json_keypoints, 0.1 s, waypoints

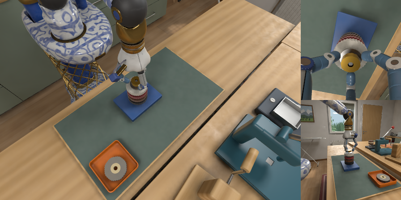R 523 11 951, 1 -1 -100, -97 25 -1, 44, tips 0 -30 146, 26 15 146, -26 15 146. Base. Camera 786 -190 1411, -33 35 -88, 69 72 2
{"arm": {"points": [521.9, 11.3, 1070.5, 553.7, 2.8, 950.8, 491.9, 18.6, 950.2], "thumb": [0.0, -29.8, 146.1], "index": [25.7, 14.9, 146.1], "middle": [-26.1, 15.0, 146.4]}, "base": [0.0, 0.0, 0.000]}

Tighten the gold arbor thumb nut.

{"arm": {"points": [521.5, 11.8, 1070.4, 553.4, 2.9, 950.7, 492.1, 19.5, 950.0], "index": [25.8, 15.0, 146.0], "middle": [-25.1, 14.2, 146.3]}, "base": [0.0, -0.1, 0.000]}
